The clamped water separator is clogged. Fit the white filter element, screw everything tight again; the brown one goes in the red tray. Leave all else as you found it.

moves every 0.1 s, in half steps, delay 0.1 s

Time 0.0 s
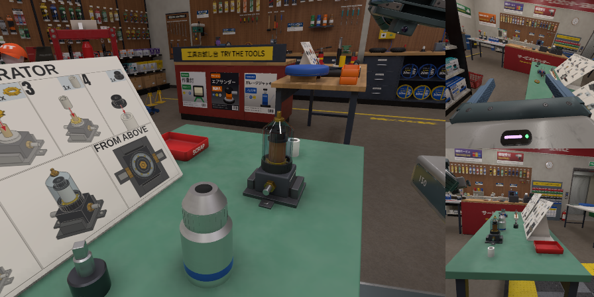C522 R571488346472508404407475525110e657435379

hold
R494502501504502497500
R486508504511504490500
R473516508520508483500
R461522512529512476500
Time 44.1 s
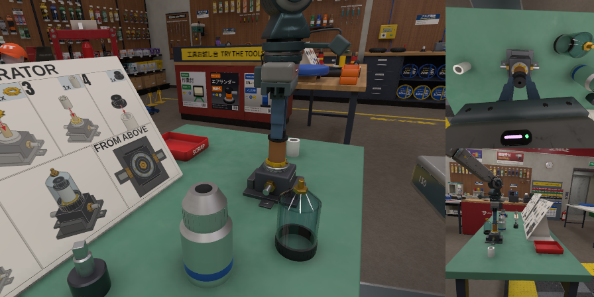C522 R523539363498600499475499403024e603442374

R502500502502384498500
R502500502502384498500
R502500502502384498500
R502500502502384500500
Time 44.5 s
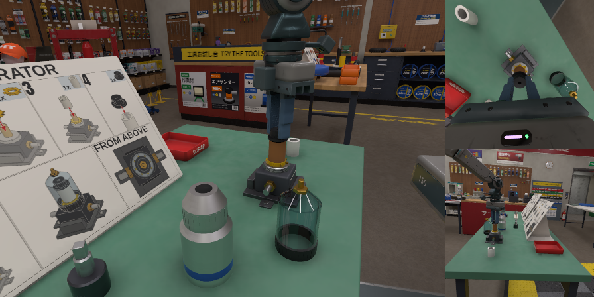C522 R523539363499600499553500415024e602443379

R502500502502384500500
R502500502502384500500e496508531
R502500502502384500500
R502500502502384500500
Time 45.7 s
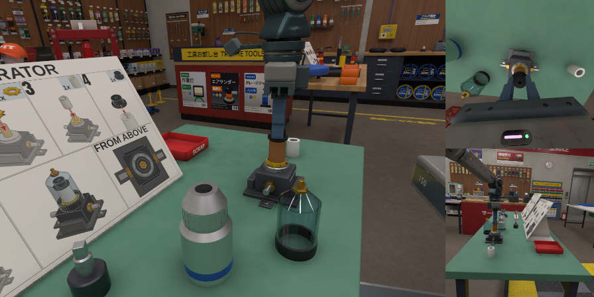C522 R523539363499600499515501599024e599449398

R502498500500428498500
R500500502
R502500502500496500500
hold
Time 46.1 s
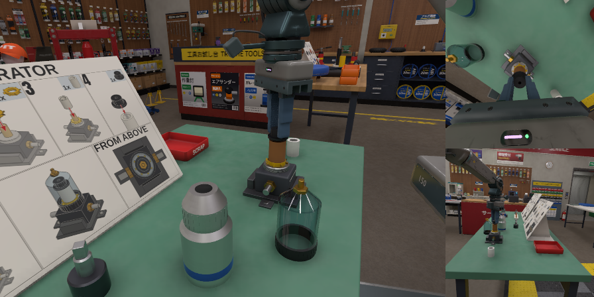C522 R523538363499600499463501593024e597454405

hold
R500484502502508500500e499504508
R499472506502518500500e502506514
R488470526500534500500
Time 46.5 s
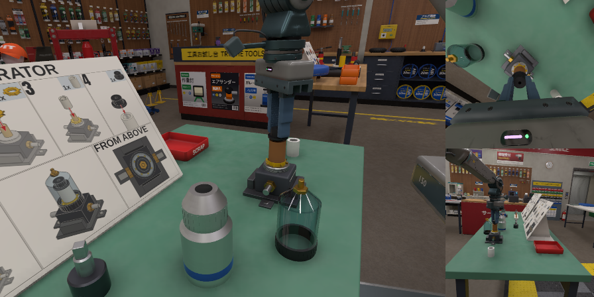C522 R523537363499600500465500594024e598454406

R475480548500546500500
R459492579500556500500
R450504598500558500500
R445520609500562500500
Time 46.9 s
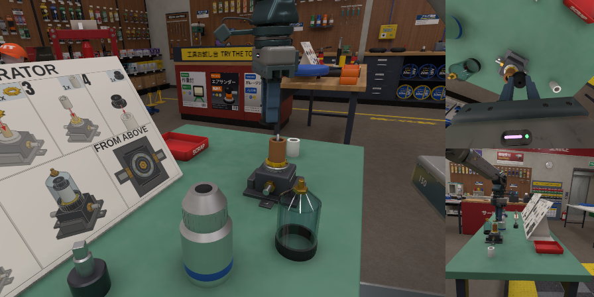C522 R519533372499600500493500600024e598455407

R448536604500566500500
R459566583500570502500
R470594559502570502500
R484612531502566502500
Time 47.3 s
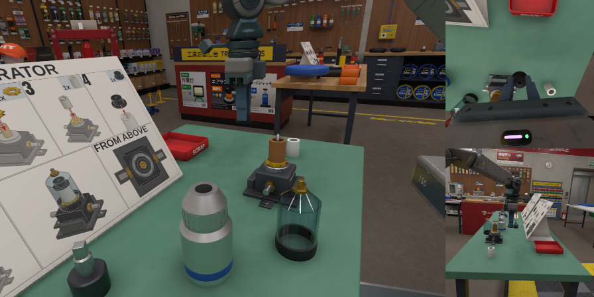C522 R508540392499600499538501592024e592461412

R494614511502558502500
R500592500500542502500
R502564500500526500500
R502540500500512500500
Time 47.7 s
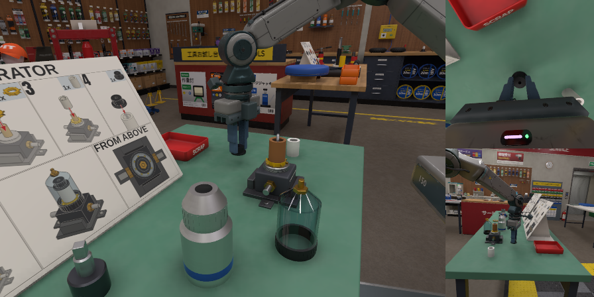C522 R506562396499600500572501570024e585467412

R500528500
hold
hold
R500500500
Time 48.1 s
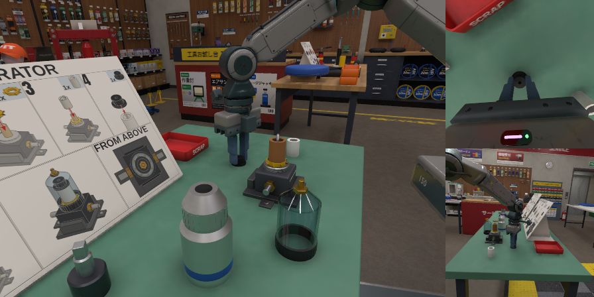C522 R506567396499600500575501566024e584469413

hold
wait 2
R500500500500500500526
hold
hold
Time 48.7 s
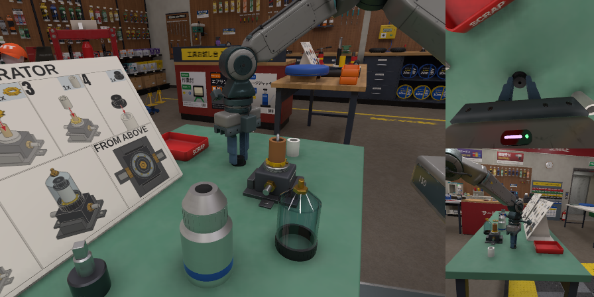C522 R506567396499600500575501566042e584469413

hold
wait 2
R500480500500502500500
R502456498499512504500
R503430492494542513500
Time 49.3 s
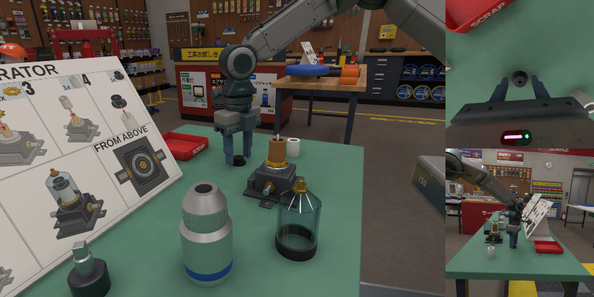C522 R505565396499600500576501565050e584469412

R508418485489576520508
R516420471483596523500
R528430458477600524500
R539444446471600522500
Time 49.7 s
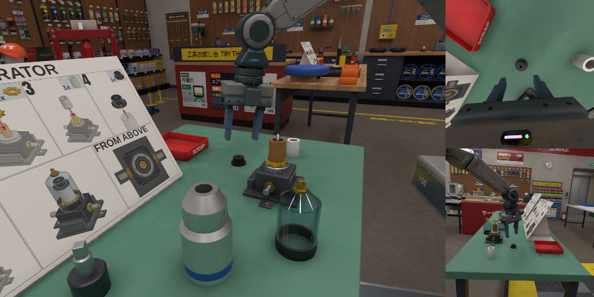C522 R508550392484599495597516517058e595457407

R547452437466600519500
R554462428460598518500
R560466423456594516500
R560472423452592515500
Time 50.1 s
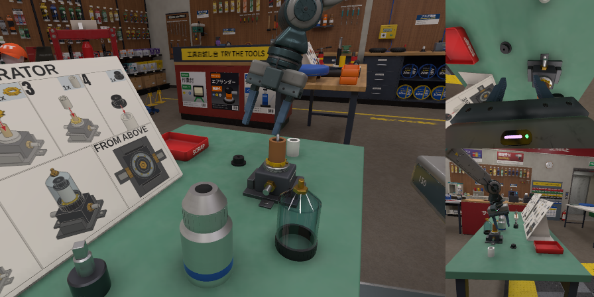C522 R518541379465593488581524447058e612442393

R552476426451586513500
R536488442457568510500
R519498463467548507500
R506502483480526503500
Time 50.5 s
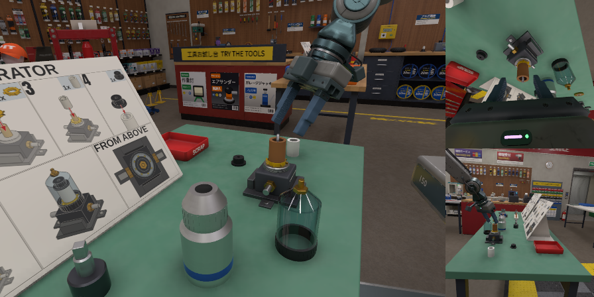C522 R528537366450585484539505408058e628435376

hold
hold
R500500500
hold
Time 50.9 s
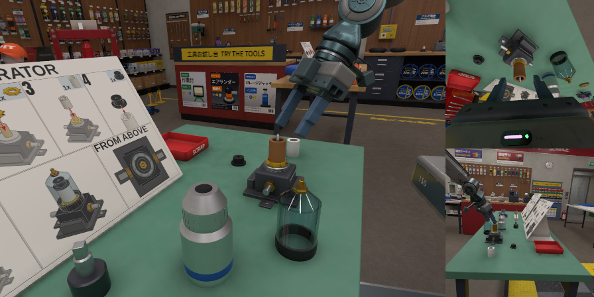C522 R528537365448584483532500405058e629435374

hold
R490512497
R479526497500500500492
R471540494
R471546492
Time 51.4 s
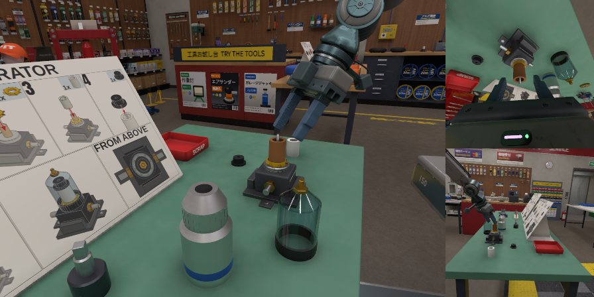C522 R526539364448584482532500405051e626436378

R474542490
R481532493
R490516497
hold
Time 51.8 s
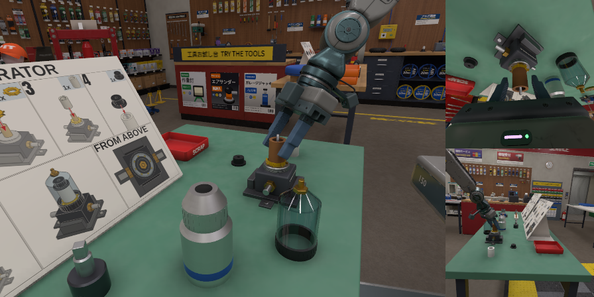C522 R521547362448584482532500405050e616439383

hold
R500498500500500500470
hold
hold
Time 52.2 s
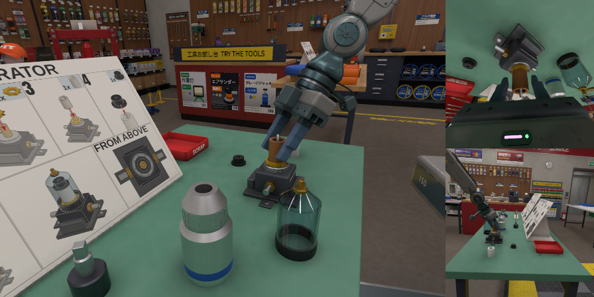C522 R521548362448584482532500405035e615439383

hold
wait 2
R500482500
R500460500
R500438500
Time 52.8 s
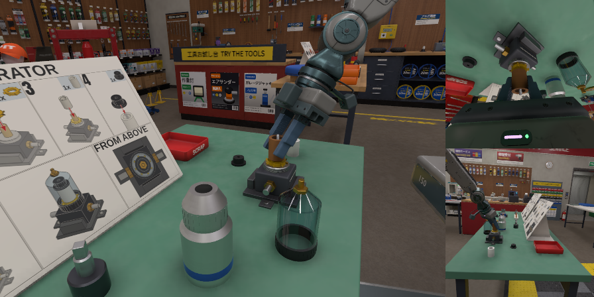C522 R521546362448584482532500405030e616439383

R498430502
R490426512500502498500
R477434525500506498500
R451458550500512498500
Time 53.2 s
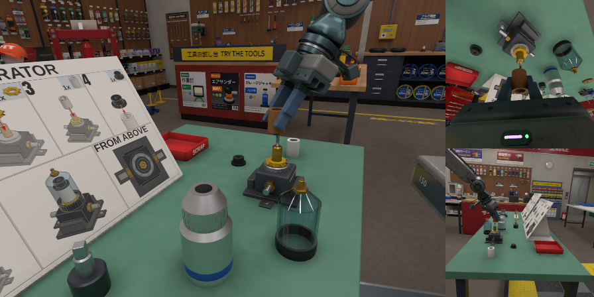C522 R519532364448584483531500405030e624436377

R429486571502516498500
R416504587502520498500
R414506589502522498500
R414504589502522498500
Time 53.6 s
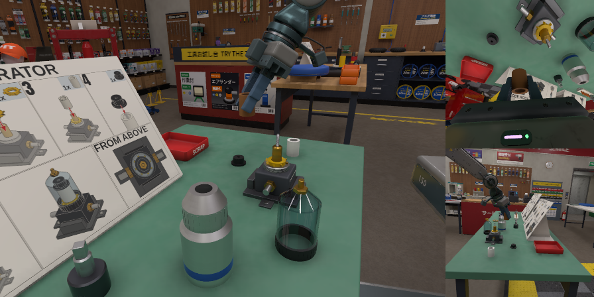C522 R505529378448585489520499402030e616439383

R412504590502522500500
R412504590500522500500
R414504587500522502500
R414506587502522502500
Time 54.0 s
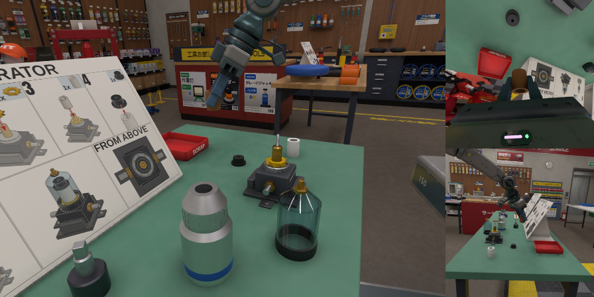C522 R487529395448586496505499400030e601446390

R413512585502522502500
R417528583500524502500
R424550578500526502500
R440574561503528504500
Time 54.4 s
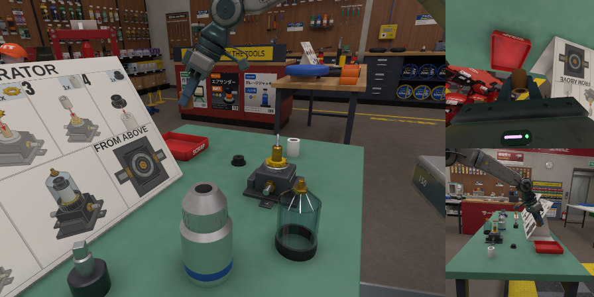C522 R472532410448586504492499400030e585457395

R460590542503526506500
R479582523501520506500
R492562511501514504500
R498532502
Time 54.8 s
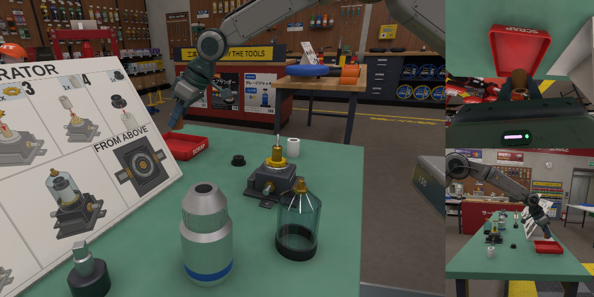C522 R462550420448584514473499404030e574469395

R502514498
hold
hold
hold
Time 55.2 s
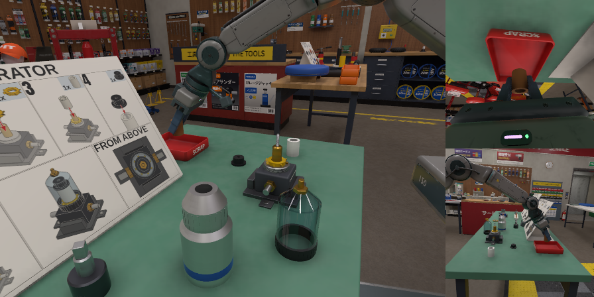C522 R462553420448584515472499404030e572470394

R491514505
R481530511
R483548510
R495550505
R502542500
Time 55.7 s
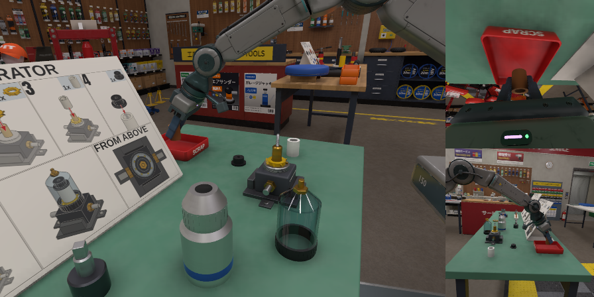C522 R459558422448584515472499404030e569474395

R500530500
R500514500
hold
hold
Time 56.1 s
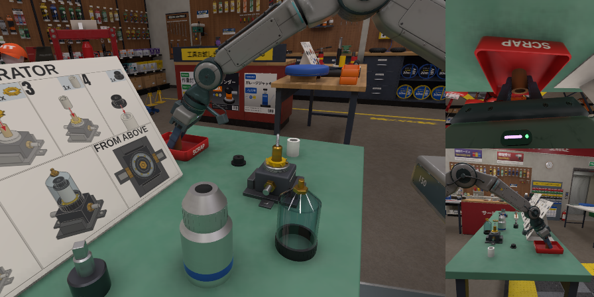C522 R459565422448584515471499404030e567477395

R500500500500500500522
hold
hold
hold
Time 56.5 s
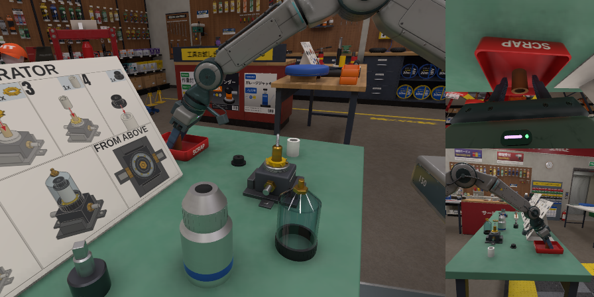C522 R460565422448584515471499404052e567477395

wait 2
R510482497
R521466493
R527450490
R529450492500500498510
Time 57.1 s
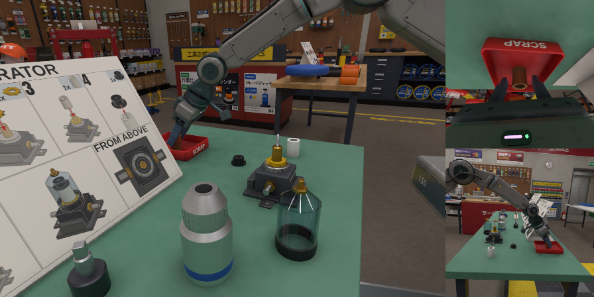C522 R462560421448584515472499404052e569474395

R539456490
R559462489499498496500
R585474484497498496500
R604482481497498494500
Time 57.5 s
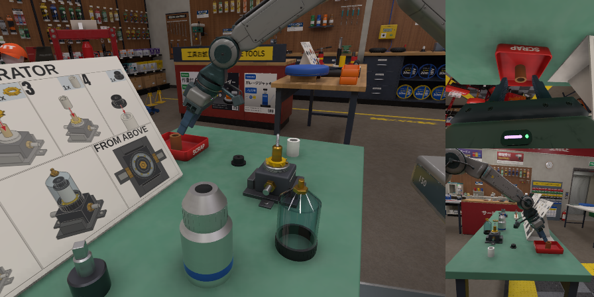C522 R472552419449585515472500404052e577464393

R618492477497498494500
R620496477499498494500
R620500477499498494500
R620498477497498494500
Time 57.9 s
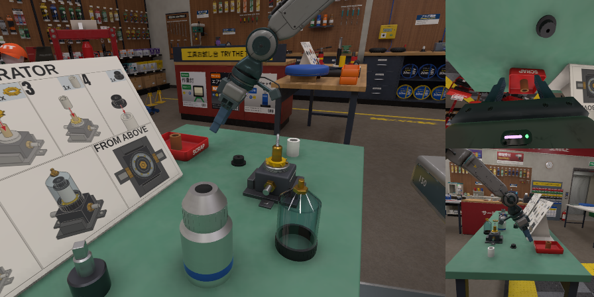C522 R495550415451586513474500404062e592451390

R620498477497498494500
R620498477497498494500
R620500475497498494500
R620500477497498494500
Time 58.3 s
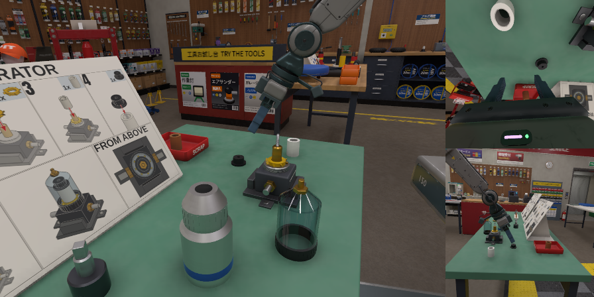C522 R519550410454588512475500403062e609442386

R616500477497498494500
R610502476497498494500
R588506481497498494500
R561510487
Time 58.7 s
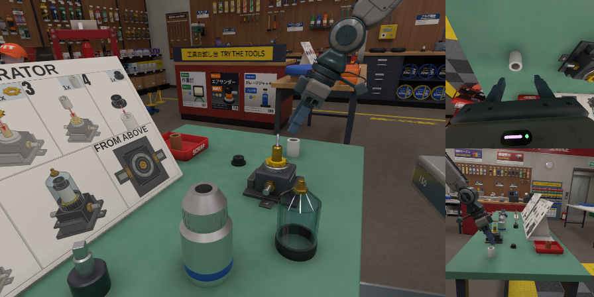C522 R542550406457590510476499403062e625436380

R527510494
R510504499
R500500502500500498500
hold
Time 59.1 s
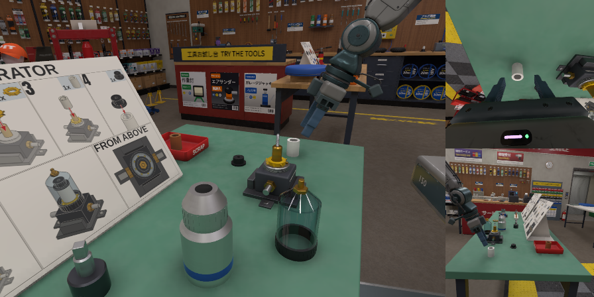C522 R548552405458590510476499403062e629435377

R500500500
hold
hold
hold
R491516507
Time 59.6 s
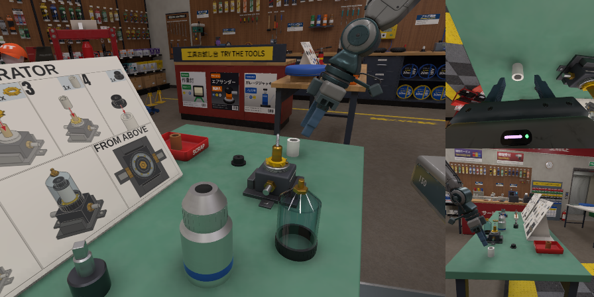C522 R548552405458590510476499403062e629435377

R482532513500500500490
R474550516
R472556514
R477552509
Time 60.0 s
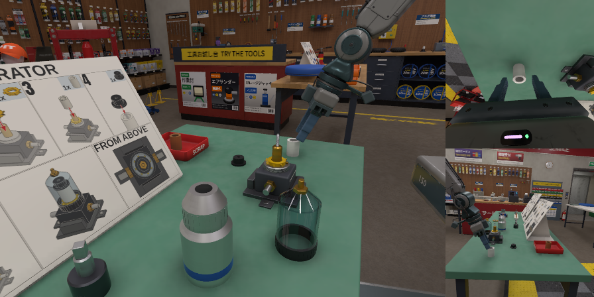C522 R545557407458590509476499403052e623437383

R483538507
R492518503
R498506500
R500500500
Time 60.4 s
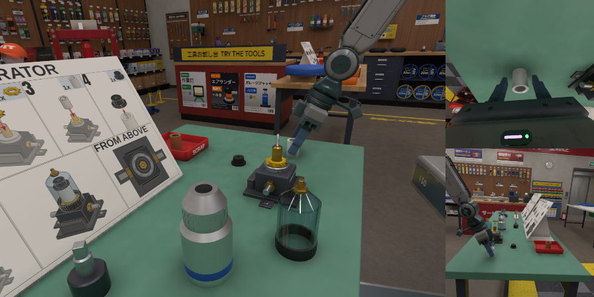C522 R541565409458590509477499403052e615440389

R500500500500500500468
R500500500
hold
hold
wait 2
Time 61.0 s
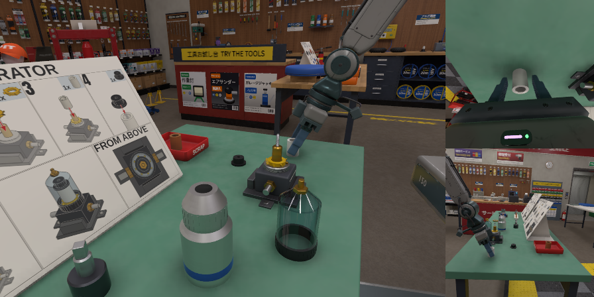C522 R541565409458590509476499403052e614440389

hold
hold
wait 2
R500480500500498500500
R500454500500496500500
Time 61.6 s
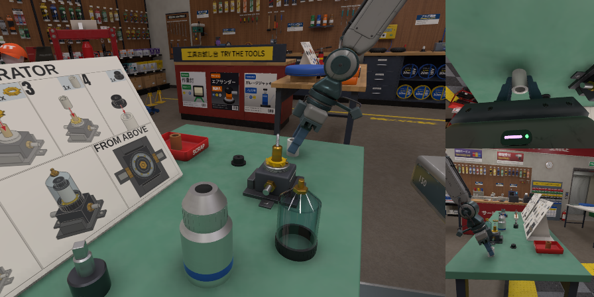C522 R541565409458590509477499403030e614440389

R500422498500488500500
R499402492500480498500
R491390479500474498500
R484392460500470498500
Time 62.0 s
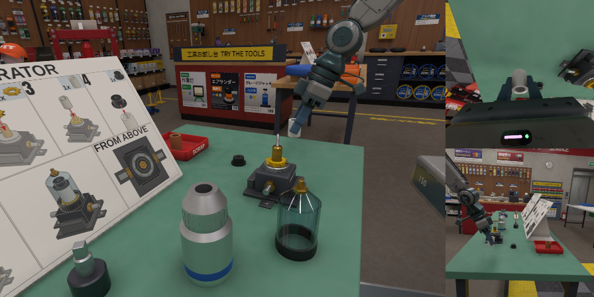C522 R541549408458591506486500401030e625437384

R473406437498468498500
R464424420498468500500
R456450403498470500500
R453468396500472500500
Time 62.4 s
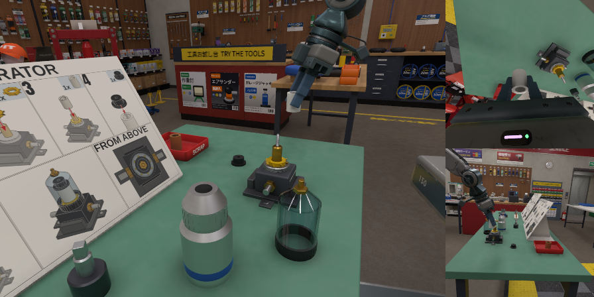C522 R536531394458591496508499400030e632434372

R450480392500474502500
R450484394500476502500
R455494401498478502500e473506526
R462510417498480502500
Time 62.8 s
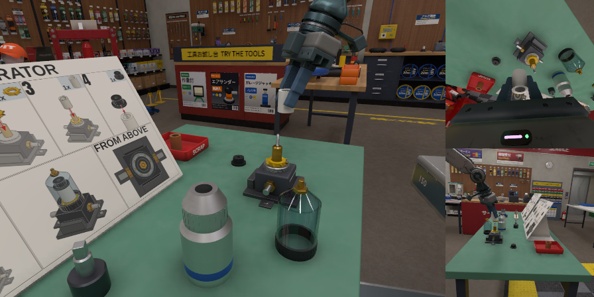C522 R526527372459591489525500403030e630434372

R474534449
R488554471500494502500
R497556492
R500546498
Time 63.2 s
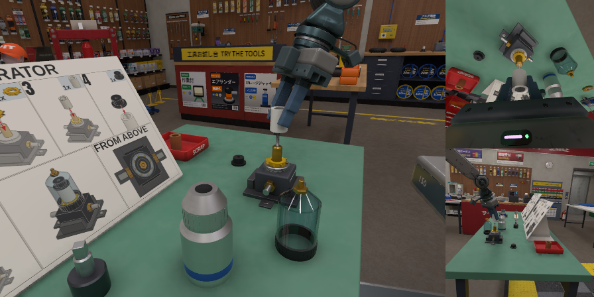C522 R522534362459590486533500406030e622436378

R502526500
hold
R500500502
hold
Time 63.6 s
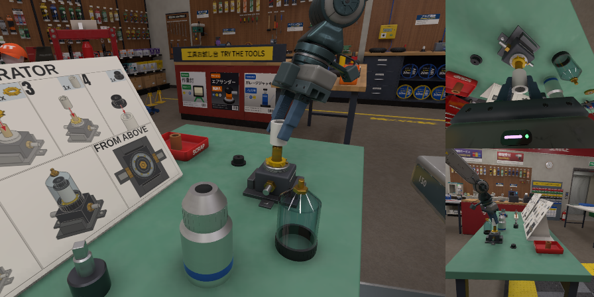C522 R522539362459590486533500405030e619437381

hold
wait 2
R500504500
R500506500
R500510500
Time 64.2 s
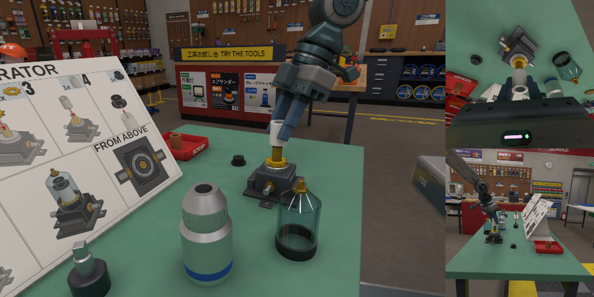C522 R522539362459590486533500405030e619438381

R500510500
R500512500
R500512502
R500512500
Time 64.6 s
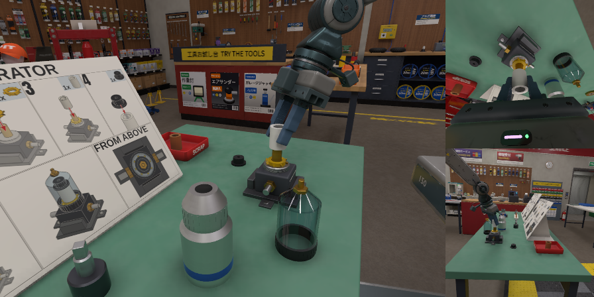C522 R522542362459590486533500405030e618438382

R502512500
R502512500
R502512502
R500512502
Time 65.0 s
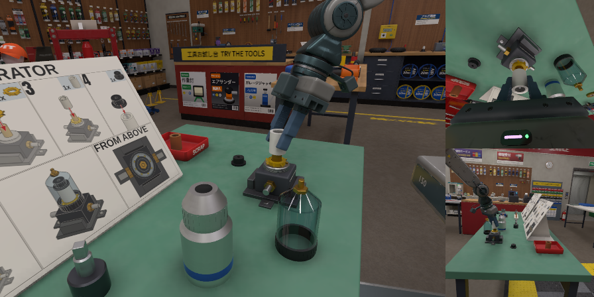C522 R522544362459590486532500405030e616438382

R502512502
R502512500
R502512500
R502512502
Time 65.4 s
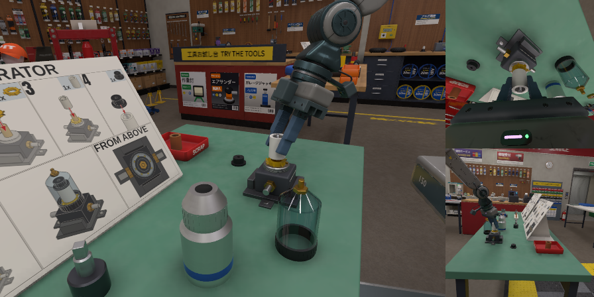C522 R522546362459590486533500405030e615439383

R502512502
hold
hold
R500500500500500500500
hold
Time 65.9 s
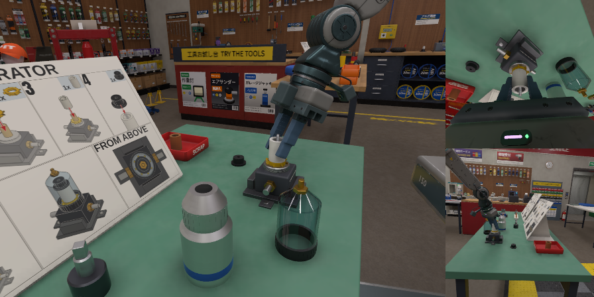C522 R522548362459590486533500405030e614439383

hold
hold
R500500500500500500522
hold
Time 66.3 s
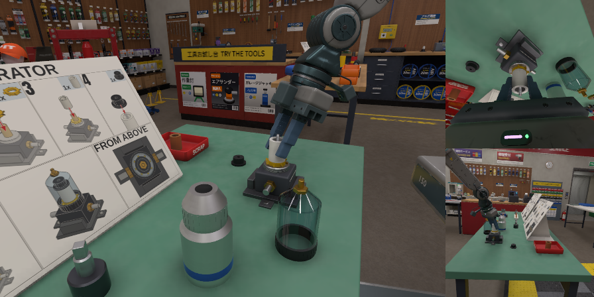C522 R522548362459590486533500405030e614440383

hold
hold
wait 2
R510482503
R519462507
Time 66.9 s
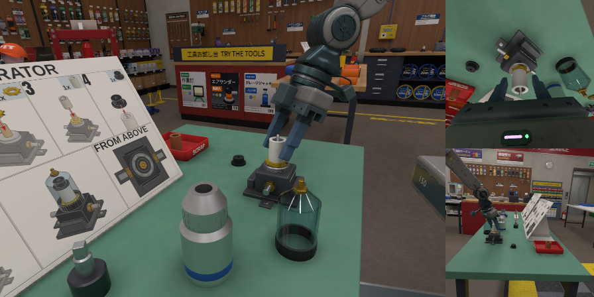C522 R522548362459590486533500405052e614440383

R523450509502496500500
R516452512506490497500
R494466527516468496500
R475480548525442494500
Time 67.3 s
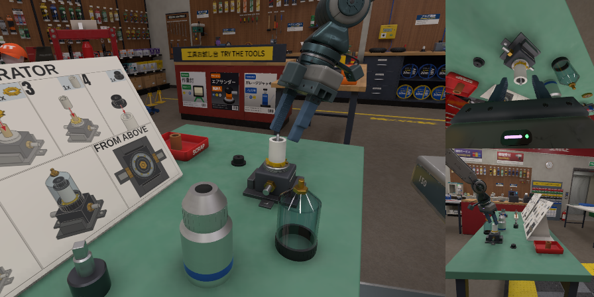C522 R526538365460591486537502407052e622437380

R452492574535420491500
R442498589539406488500
R440508589536400487500
R446520585534398487500
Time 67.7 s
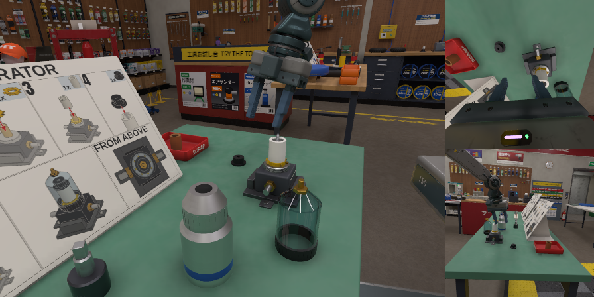C522 R516536379473596490582517445052e613442392

R454536571530396486500
R464552558526394484500e427574571
R476570542520396483500e432578562
R486578528516400484500e438574547
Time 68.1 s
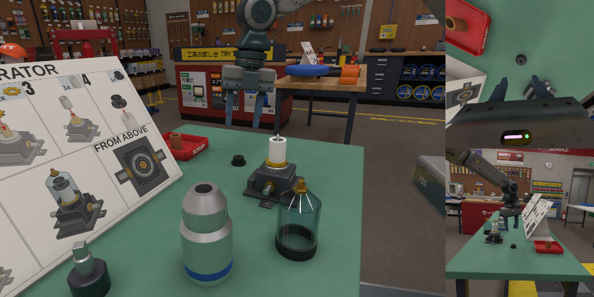C522 R507544393488599495598512517052e598455408

R494574513512418486500e450560531
R499558506506440489500
R502532502503468493500
hold
